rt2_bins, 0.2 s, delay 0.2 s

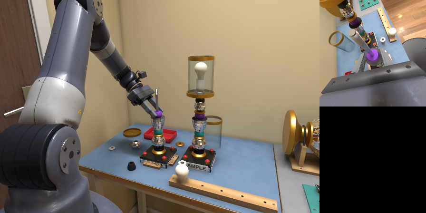R 530 16 205, 1 -71 -70, -100 0 -1, 45. Base. Camera -122 -348 458, 84 45 -29, 46 -89 -4

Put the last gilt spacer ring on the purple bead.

0 128 131 130 128 128 128 141 128 128 128
